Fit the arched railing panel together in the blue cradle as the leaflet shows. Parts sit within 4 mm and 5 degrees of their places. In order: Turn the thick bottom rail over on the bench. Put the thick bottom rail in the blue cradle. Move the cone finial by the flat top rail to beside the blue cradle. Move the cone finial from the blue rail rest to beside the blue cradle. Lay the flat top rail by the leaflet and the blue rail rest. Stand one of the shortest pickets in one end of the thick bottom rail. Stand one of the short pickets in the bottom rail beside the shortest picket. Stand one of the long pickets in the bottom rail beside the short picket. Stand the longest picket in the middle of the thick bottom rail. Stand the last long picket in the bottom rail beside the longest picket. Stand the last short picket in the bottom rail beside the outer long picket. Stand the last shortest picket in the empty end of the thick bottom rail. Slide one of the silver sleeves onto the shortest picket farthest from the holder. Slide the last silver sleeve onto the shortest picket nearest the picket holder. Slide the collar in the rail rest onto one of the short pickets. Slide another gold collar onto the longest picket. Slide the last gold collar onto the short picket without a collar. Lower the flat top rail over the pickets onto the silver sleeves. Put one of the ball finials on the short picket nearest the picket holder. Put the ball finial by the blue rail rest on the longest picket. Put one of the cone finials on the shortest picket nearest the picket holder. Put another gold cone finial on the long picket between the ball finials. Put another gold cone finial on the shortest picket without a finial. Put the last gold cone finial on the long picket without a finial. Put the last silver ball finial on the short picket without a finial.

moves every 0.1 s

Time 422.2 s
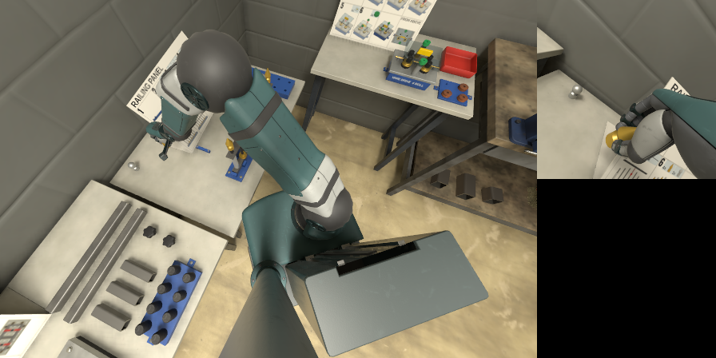C568 R401662353483598511416480550012t515531624i523558625m506558625e484547308

R551473507497508498500
R551474511497508497500
R550474515498509497500
R550474517498509497500
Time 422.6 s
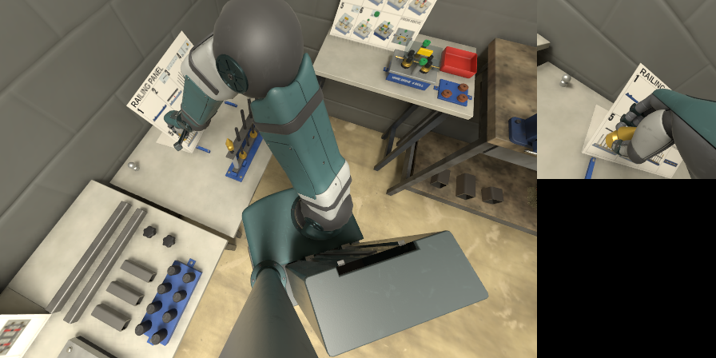C568 R422651356486599509422484560012t515531624i523558625m506558625e499536303

R550474517499509497500
R551474516499509497500
R552474514499509497500
R552473513499509497500
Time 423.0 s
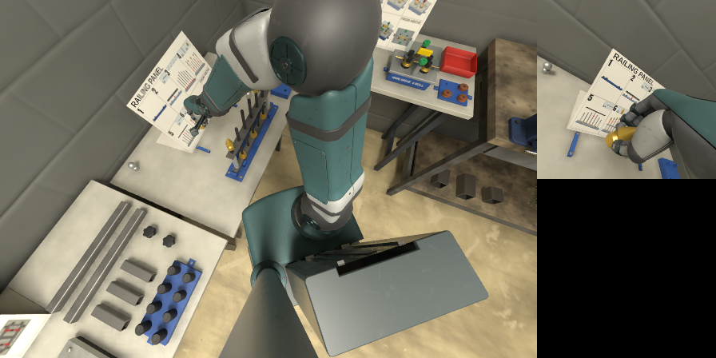C568 R441641362490599509429487570012t515531624i523558625m506558625e513529297

R551473513499509497500
R551472514499509496500
R551472515499510496500i500496499m500495498
R550474515499510496500
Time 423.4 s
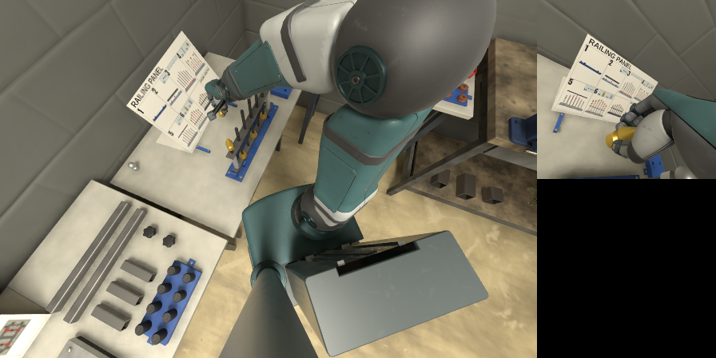C568 R461630366495600508438490578012t515531624i524558625m506558625e526526287

R543478513499508497500
R533483511500506497500
R520490508500504498500
hold
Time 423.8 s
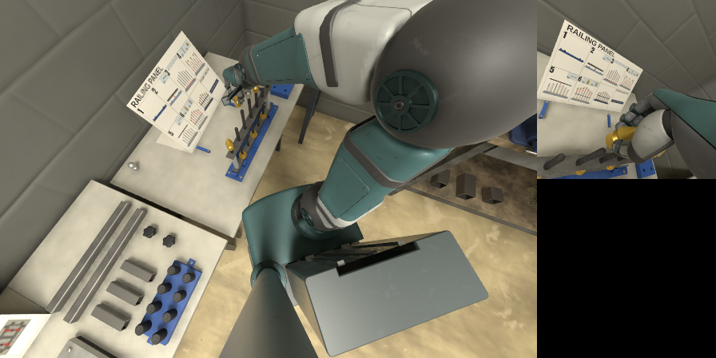C568 R474623370499600508446493584012t515531624i524558625m507558625e532525280

hold
R502499501
R502501500
R503508496502498499500
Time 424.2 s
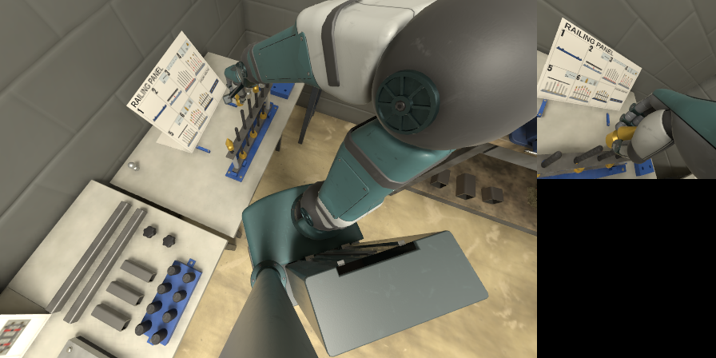C568 R475623370499600508446493584012t515531624i524558625m507558625e532525280

R504516493503497498500
R503517493502497499500
R501515497
R500513500500500500500
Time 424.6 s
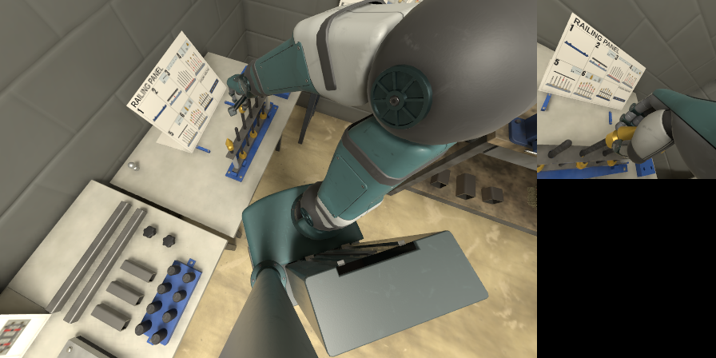C568 R476629368501599511443491582012t515531624i524558625m507558625e531525282

R500512501t502509498
hold
R501502500
hold
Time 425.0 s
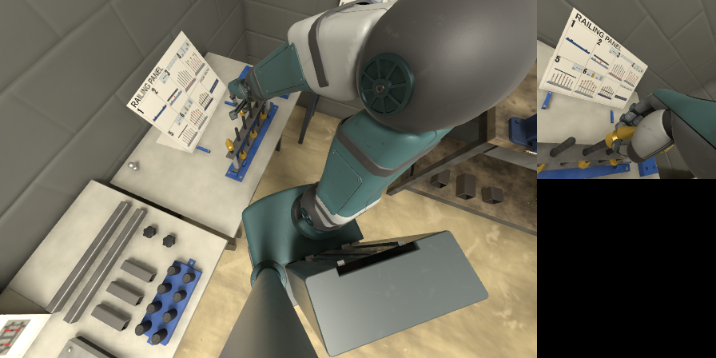C568 R476633369501599511443491582012t516531624i524558625m507558625e529525284

R500500500
Rt500507499i499496499m500496498
R500500500t500502500i500499500m500499500
Rt500499500i500501500m500501500
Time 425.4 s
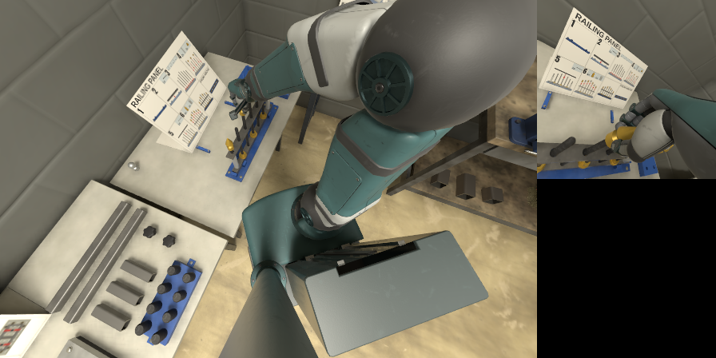C568 R476633369501599511443491582013t515530624i525559626m507558626e529525284

Rt500497500i500503500m500503500
Rt500495500i500505500m500505500
Rt500484499i501517499m500515499
Rt500487500i500516500m500516500
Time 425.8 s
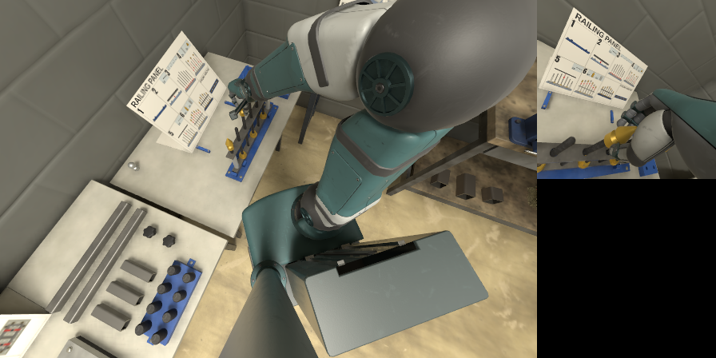C568 R476633369501599511443491582033t515520624i525569625m507568625e529525284

Rt500493500i499511500m500512500
hold
hold
Rt500501500
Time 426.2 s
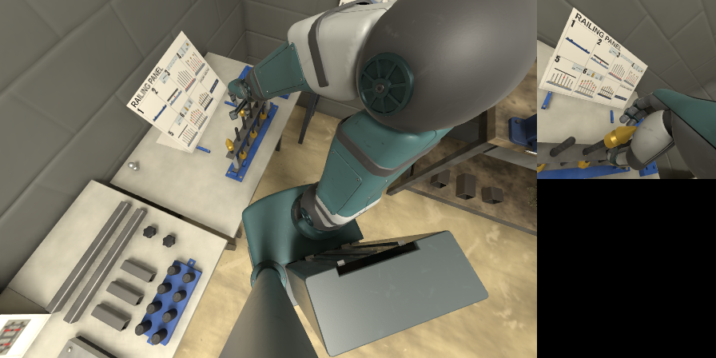C568 R476633369501599511443491582044t515517624i524576625m507576625e529525284

hold
hold
hold
R500486499t500495500i500506500m500505500
R500473497
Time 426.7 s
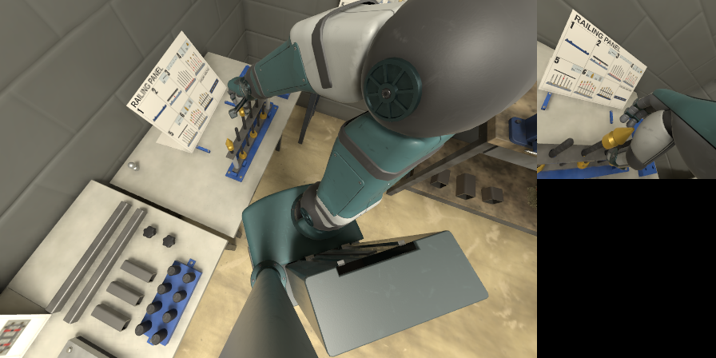C568 R476631368501599511443491582046t515516624i524577625m507577625e530525282

R498468495500499500500t500495500
R494474495
R482491493498497501500
R468507490497495502500
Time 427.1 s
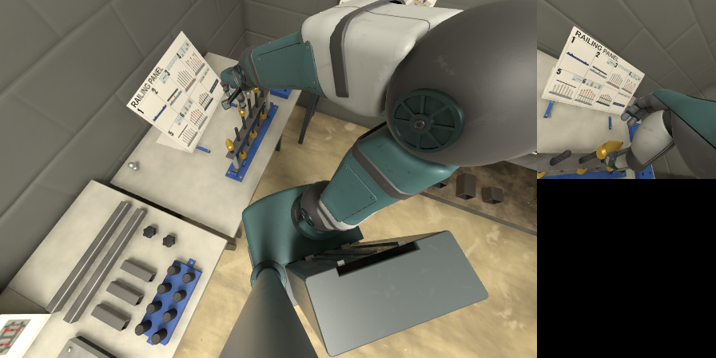C568 R473621366499599510441492581055t515512624i524582625m507581625e533525277

R456518487497493502500
R450522486496493503500
R448523485496493503500
R447524484496493502500
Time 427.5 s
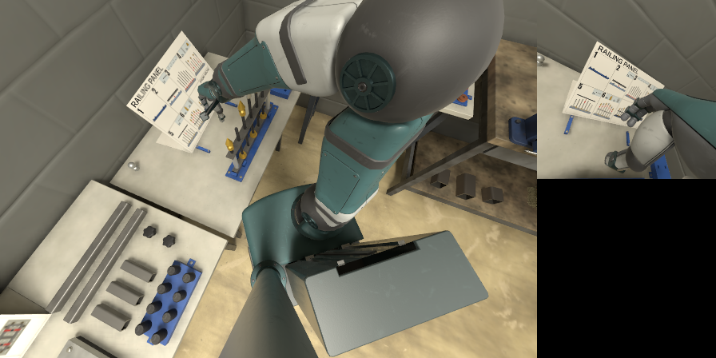C568 R452631360496600504433494574055t515512624i524582625m507581625e525526286

R446525485497493502500
R446525486497493502500
R446526487498493502500
R446526489498493502500
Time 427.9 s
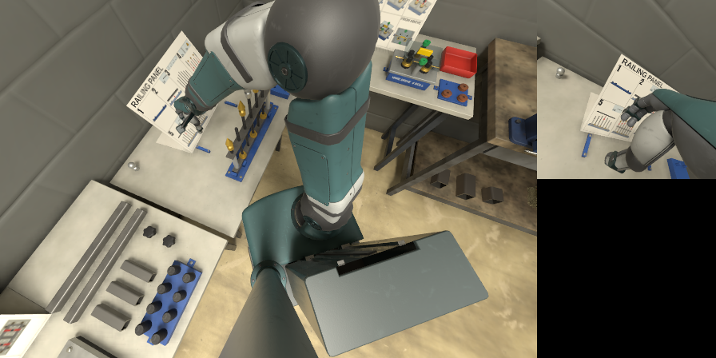C568 R434640356494600500427496568055t515512624i524582625m507581625e511530296

R446526492499493501500
R445525494500493500500
R445525494500492500500
R445524492501492500500
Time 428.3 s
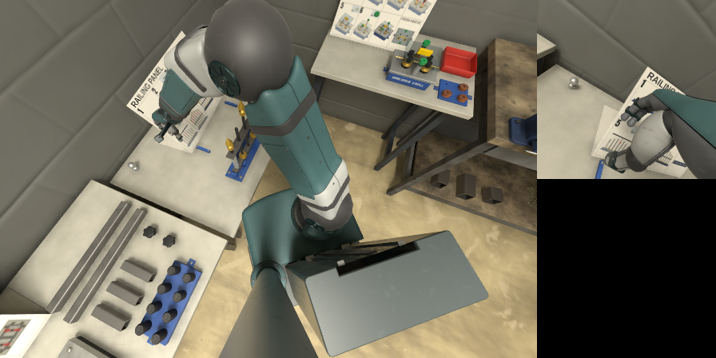C568 R412650353495600498420497560055t515512624i524582625m507581625e494539304

R445523491501493501500
R446523490500493500500
R447524489500493500500
R447525489501493500500
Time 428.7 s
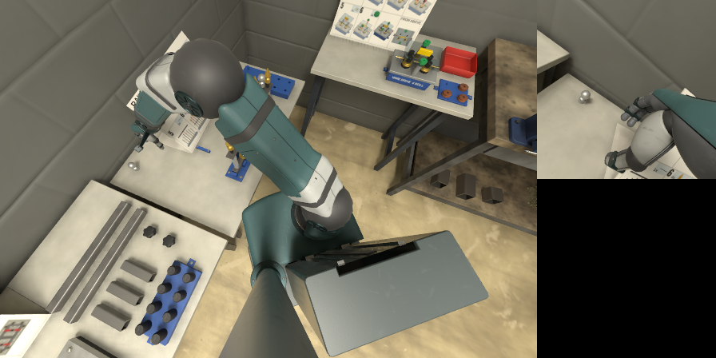C568 R391659350497600498415498552055t515512624i524582625m507581625e479551307

R447526489501493500500
R447526490501493499500
R447527490501493499500
R448528490501493500500
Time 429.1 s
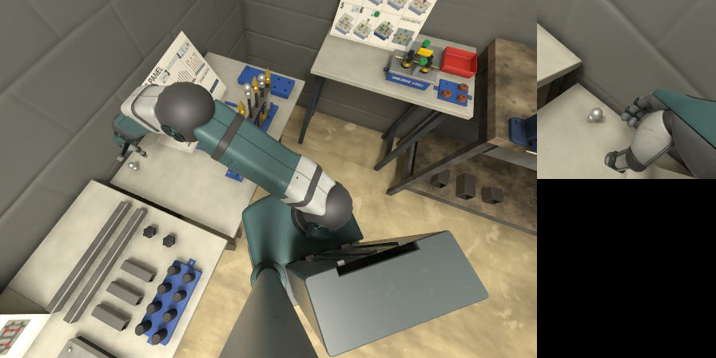C568 R367671345499600498409500542055t515512624i524582625m507581625e465568308

R450528490501494500500
R454527491501494500500
R466524494501496500500
R479520496501497501500
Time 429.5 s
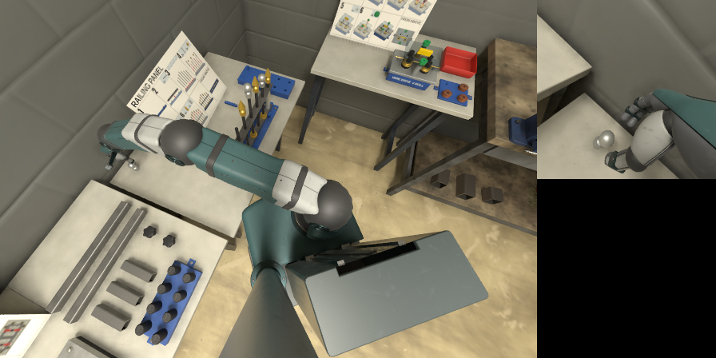C568 R351681342501600499407501535055t515512624i524582625m507581625e455591307

R491511498
R497504499
hold
hold
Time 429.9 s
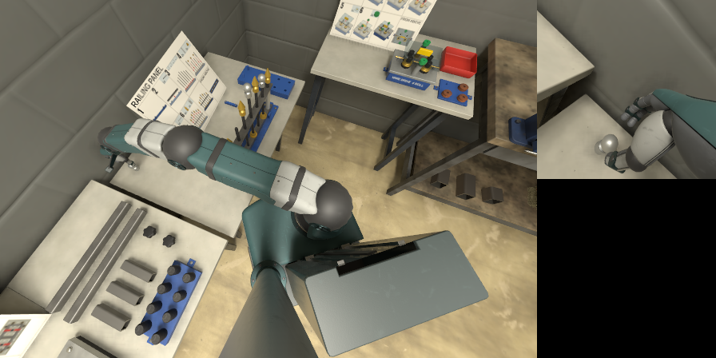C568 R349683342500600500406500535055t515512624i524582625m507581625e454596307

R502512500t500506500i500495500m500495500
R503523500
R503530500t500506500i500495500m500495500
R501526501t500504500i500495500m500495500
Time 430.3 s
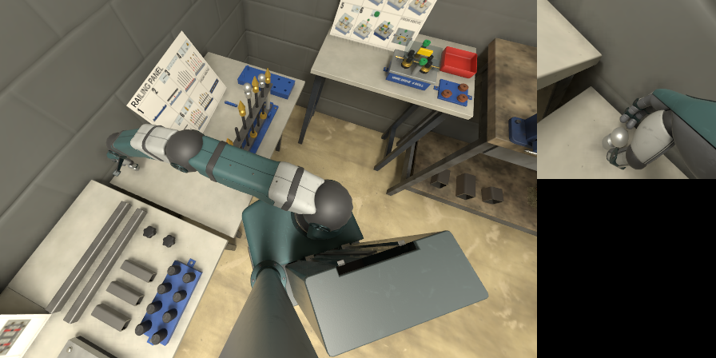C568 R350692341500600500406500535044t515517624i524577625m507576625e453600307

R501517500t500504500i500495500m500495500
Ri500495500m500495500
Rt500504500i500495500m500495500
Rt500504500i500495500m500495500
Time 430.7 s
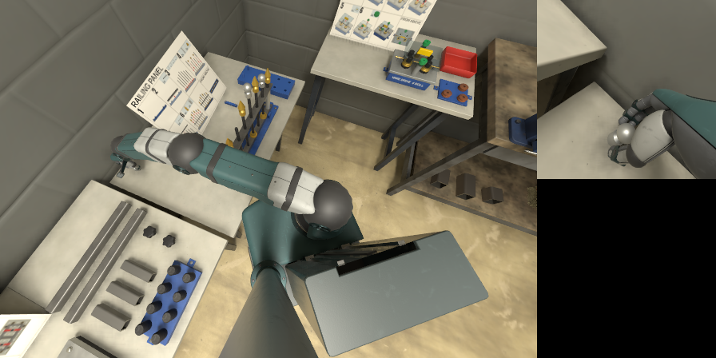C568 R350695342500600500406500535034t515521624i524570625m507570625e453604308

Rt500504500i500495500m500495500
Rt500504500i500495500m500495500
Rt500504500i500495500m500495500
Rt500504500i500495500m500495500
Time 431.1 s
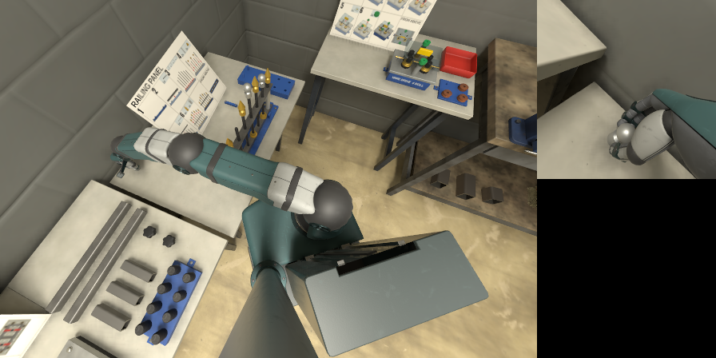C568 R350695342500600500406500535023t516526624i524564626m507564625e453604308

Rt499504500i500495500m500495500
Rt499504500i500494500m500495500
Rt500505500i500494500m500495500
Rt500501500i500499500m500499500
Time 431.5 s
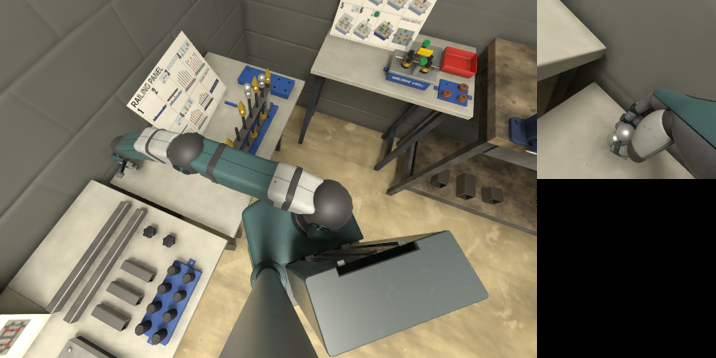C568 R350695342500600500406500535016t515529625i524560626m507559626e453604308

Rt501505499i499498499m500498499
Rt501509497i499497498m499496497
R500499500t501511497i499495498m499495497
R500490500
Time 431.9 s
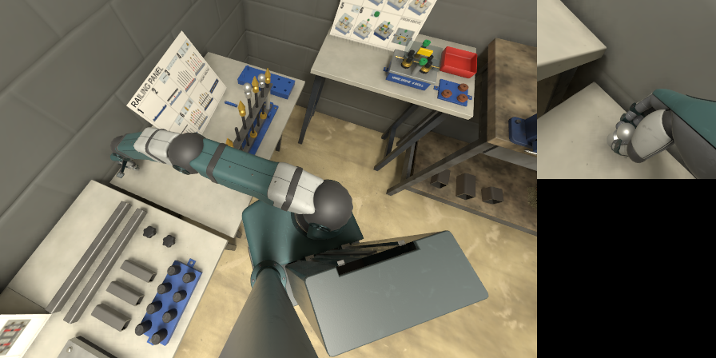C568 R350695342500600500406500535013t515531624i524560625m506559625e453604307

R502480501t501510498i499494498m500494498
R513475502500501500500
R527476504499503500500
R541475505499505501500
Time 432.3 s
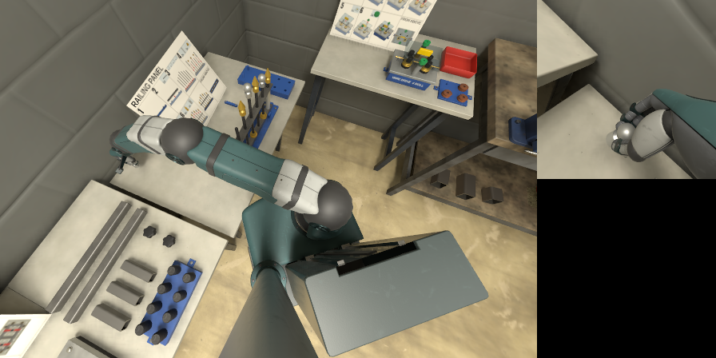C568 R355687342500600500407500536013t515531624i524559625m506559625e455591308

R549473506499505501500
R553473506499506501500
R553473507499506501500
R553474507499506501500
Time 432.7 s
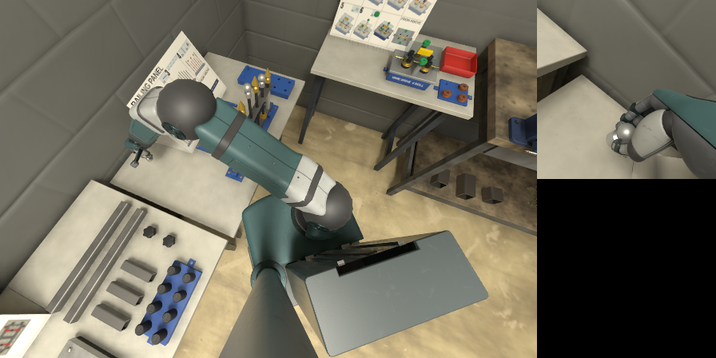C568 R378675345496600499411497545013t515531624i524559625m506559625e466567308

R553474508499506500500
R553474507499506500500
R553474508500506500500
R554474508500506500500
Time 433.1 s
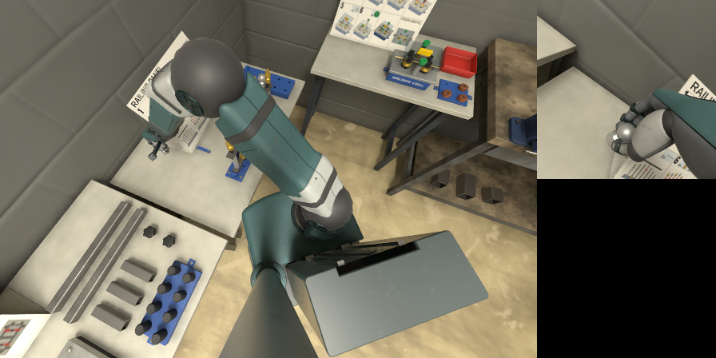C568 R399665348495600500415496552013t515531624i524559625m506559625e479551307

R554474508500506500500
R553474508500507499500
R553474508500507499500
R553473508500507499500
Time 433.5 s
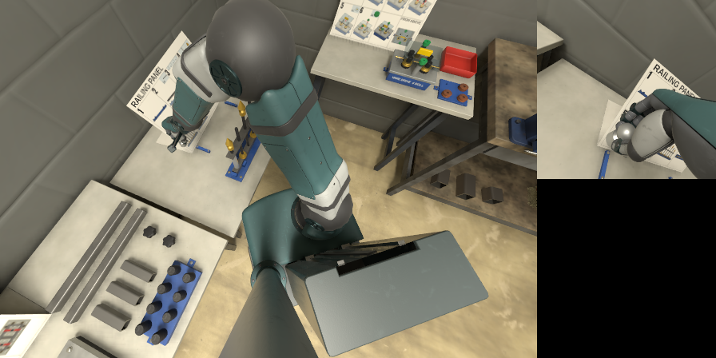C568 R421654351494600500420495560013t515531624i524559625m506559625e495538304

R553473508501507499500
R553473508501507499500
R553474508502507499500
R553474509502507499500
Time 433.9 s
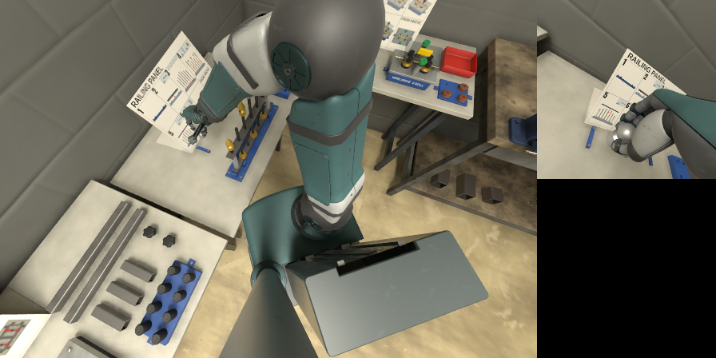C568 R442644353494600503426494567013t515531624i524559625m506559625e512530296

R554473508502507498500
R553473508502507498500
R552474508502507497500
R544478508502507498500
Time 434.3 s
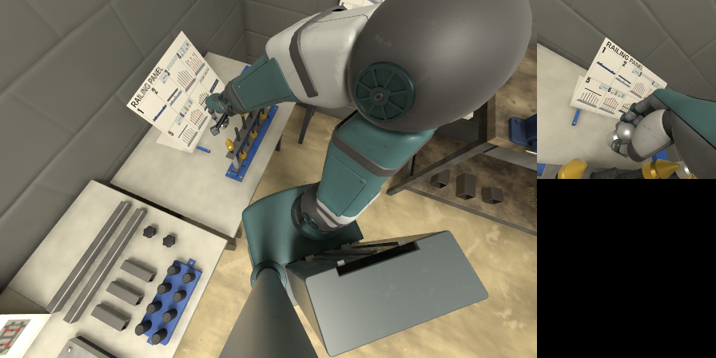C568 R460635355497600506433493574013t515531624i524559625m506559625e527525284

R535483507502506498500
R520490505
hold
R502499503
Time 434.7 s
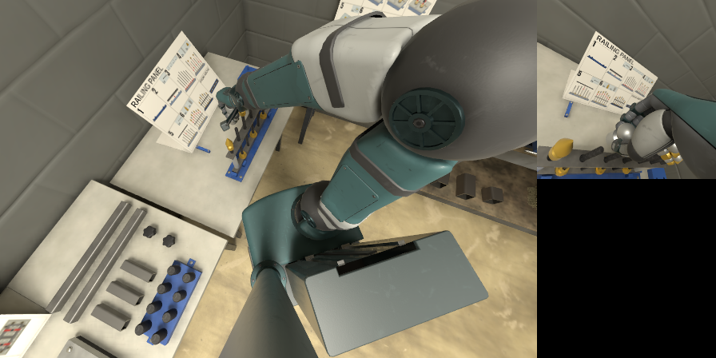C568 R469630357498600508436493577013t515531624i524559625m506559625e533525278

Rt500509497
R501499501
hold
R501502498501499499500
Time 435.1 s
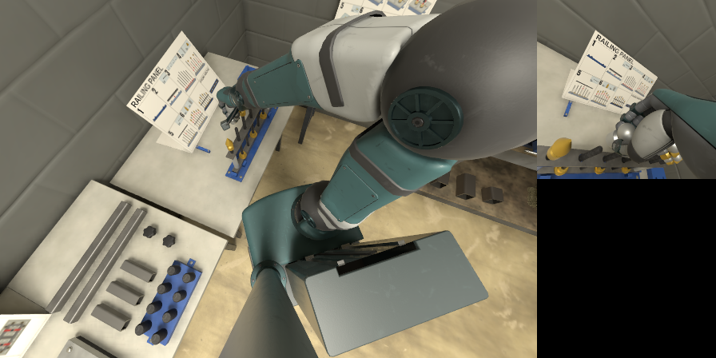C568 R469630357499600508436493577012t515531624i524559625m506558625e533525278

R503507495502497498500
R504511493503496498500
R503513493503496499500
R502513496
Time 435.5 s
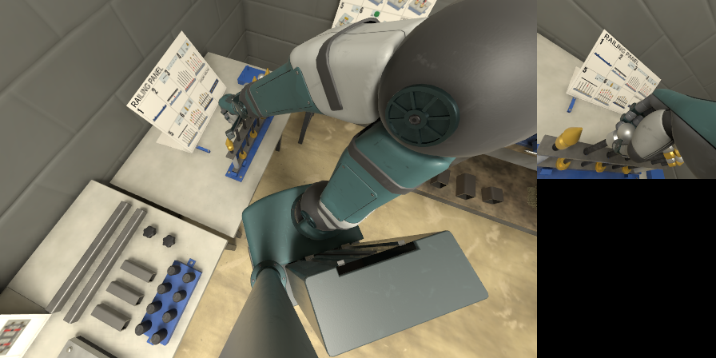C568 R471634355500599512433491573012t515531624i524559625m506558625e532525278

R501512498
R500511500
R499510501
R500508501
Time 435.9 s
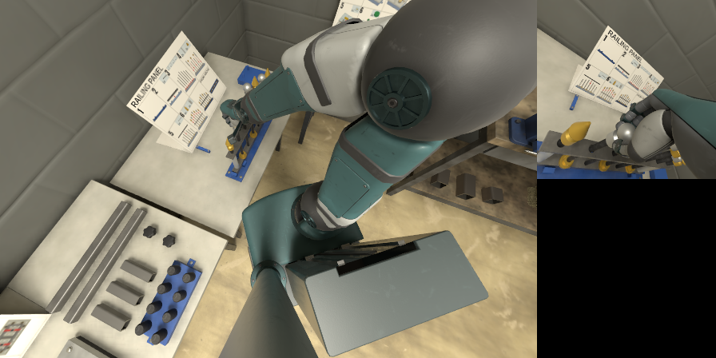C568 R471639355500599512432491573012t515531624i524559625m506558625e530525282

R500503500
hold
hold
hold
R500500500t501504499i499497499m500497498
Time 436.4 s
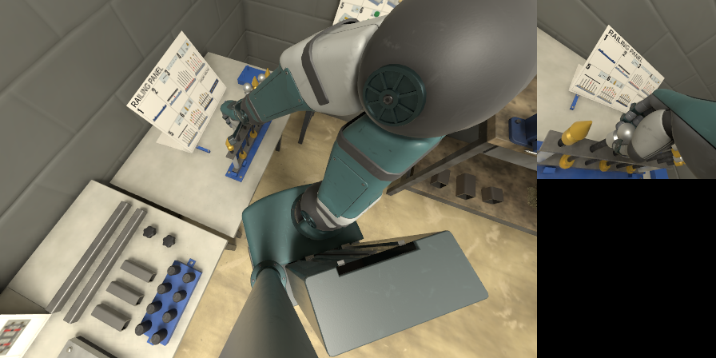C568 R471640355500599512432491573012t515531624i524559625m506558625e529525282

Rt501500500i500499500m500499500
Rt500498500i500502500m500502500
Rt500496500i500504500m500505500
Rt500490500i501512500m500514500
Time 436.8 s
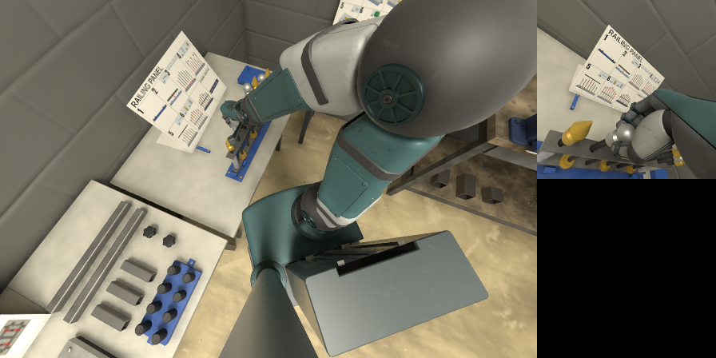C568 R471640355500599512432491573019t515528624i524562625m507562625e529525283

Rt500484500i500516499m500519499
Rt500491500i500513500m500513500
Ri499506500
hold
Rm500499500
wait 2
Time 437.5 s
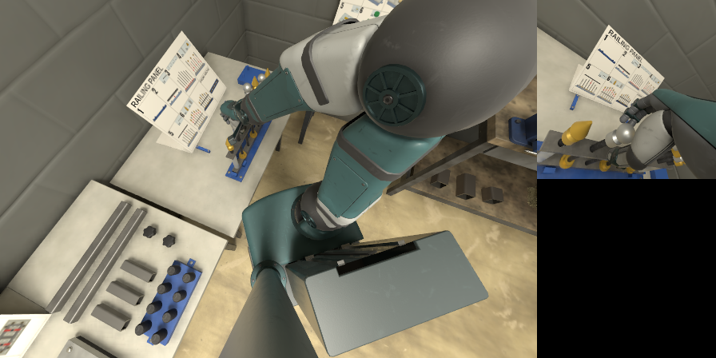C568 R471640355500599512432491573044t515517624i524576625m507576625e529525283

R500487499t500488500i500512500m500512500
R500473498500499500500t500481500i500520500m500520500
R502466498499500500500
R504466501498502499500
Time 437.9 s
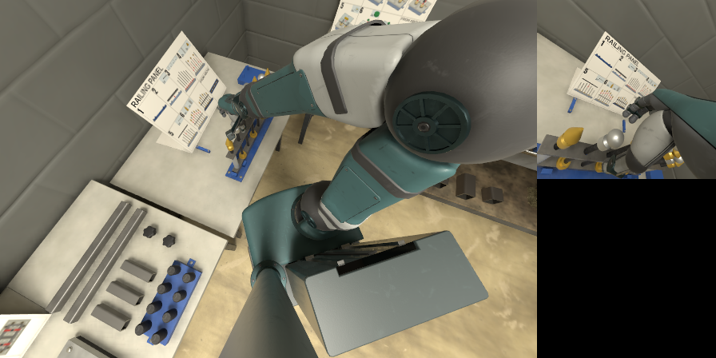C568 R471631354500599512432491573077t515502624i524594626m507593626e534525276

R510462508494507499500i500502500
R518457514492512499500
R529459518490515498500
R537465520489516497500
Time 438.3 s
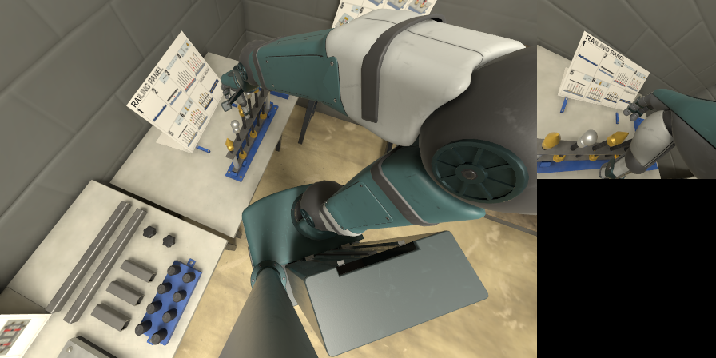C568 R478615358503600502443500582083t515498624i524596625m507596625e539526268

R543472521489517496500
R548476521490517496500
R551479521490517496500
R551481521490517496500
